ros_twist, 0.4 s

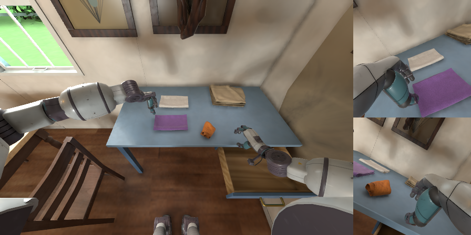R 479 -388 895, 46 11 -88, 89 0 46, 53, tips 21 21 153, 30 94 154, 6 95 155. L 661 150 973, -7 -20 -98, -100 -2 7, 44, tips 21 -26 153, 30 -90 155, 6 -90 155. Base. Head 0 50. Camera 104 0 1544, 64 0 -77, 0 -100 0

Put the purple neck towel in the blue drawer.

right_twist: {linear: {x: 0.117, y: 0.177, z: 0.051}, angular: {x: 0.06, y: 0.28, z: 0.02}}
right_gripper: {position: 0.055}
right_thumb: {thumb_x: 0.000, thumb_y: -0.003, thumb_z: 0.000}
right_index: {index_x: 0.000, index_y: 0.002, index_z: 0.000}
right_middle: {middle_x: 0.000, middle_y: 0.002, middle_z: 0.000}
left_twist: {linear: {x: 0.000, y: 0.000, z: 0.000}, angular: {x: 0.00, y: 0.00, z: 0.00}}
left_gripper: {position: 0.044}
left_thumb: {thumb_x: 0.000, thumb_y: 0.000, thumb_z: 0.000}
left_index: {index_x: 0.000, index_y: 0.000, index_z: 0.000}
left_middle: {middle_x: 0.000, middle_y: 0.000, middle_z: 0.000}
cmd_vel: {linear: {x: 0.000, y: 0.000}, angular: {z: 0.000}}
head: {pan: 0.00, tilt: 0.00}
